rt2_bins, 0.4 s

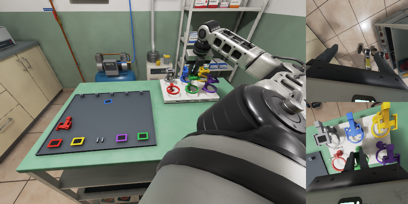R 260 -664 997, 20 -24 -95, -78 -63 0, 15. L 421 358 1068, 0 0 -100, 0 -100 0, 110. Base. Head -55 40. Camera 89 -70 1285, 44 -63 -64, -82 -57 0

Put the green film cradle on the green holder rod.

0 128 128 119 128 128 128 254 128 128 128 128 128 128 0 128 128 128 128 128
